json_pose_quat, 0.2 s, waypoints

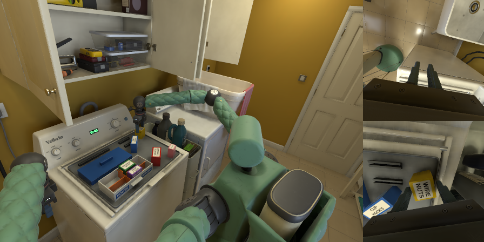R 844 58 75, 0 0 -100, 57 -82 0, 64. L 415 656 148, 0 0 -100, 96 28 0, 20. Base. Camera -169 602 785, 64 -60 -48, -64 -77 10
{"right": {"position": [0.844, 0.058, 0.075], "rotation": [0.001, 0.955, 0.297, 0.001], "gripper": 0.064}, "left": {"position": [0.415, 0.656, 0.148], "rotation": [0.002, -0.600, -0.800, 0.000], "gripper": 0.020}, "base": [0.000, 0.000, 0.000]}

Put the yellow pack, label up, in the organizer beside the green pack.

{"right": {"position": [0.845, 0.058, 0.075], "gripper": 0.061}}
